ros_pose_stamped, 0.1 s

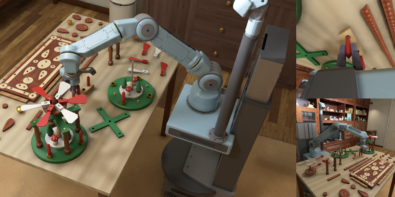R 597 327 72, 0 0 -100, 86 -50 0, 12. Base. Camera -42 1327 1163, 20 -69 -69, -93 -35 8
pose: {position: {x: 0.5968, y: 0.3270, z: 0.0718}, orientation: {x: 0.867, y: 0.498, z: 0.001, w: 0.000}}
gripper: {position: 0.0122}
base: {forward: 0.0000, left: 0.0000, turn_left: 0.000}

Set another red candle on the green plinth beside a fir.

pose: {position: {x: 0.5885, y: 0.3215, z: 0.0927}, orientation: {x: 0.867, y: 0.499, z: 0.000, w: 0.000}}
gripper: {position: 0.0000}
